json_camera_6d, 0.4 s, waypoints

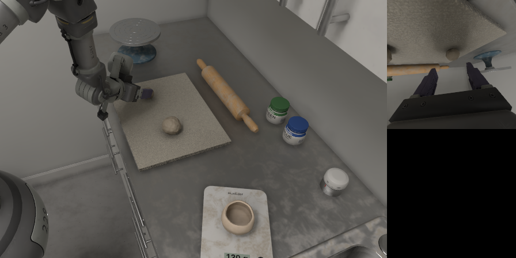R -177 -128 1035, 36 -11 93, -88 -37 30, 70. Camera 756, 5 -69 -72
{"arm": {"position": [-0.177, -0.128, 1.035], "rotation": [-0.308, 0.923, 0.230, -0.880, -0.368, 0.301], "gripper": 0.070}}

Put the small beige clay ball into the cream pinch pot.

{"arm": {"position": [-0.175, -0.131, 1.055], "rotation": [-0.308, 0.923, 0.232, -0.880, -0.369, 0.298], "gripper": 0.070}}
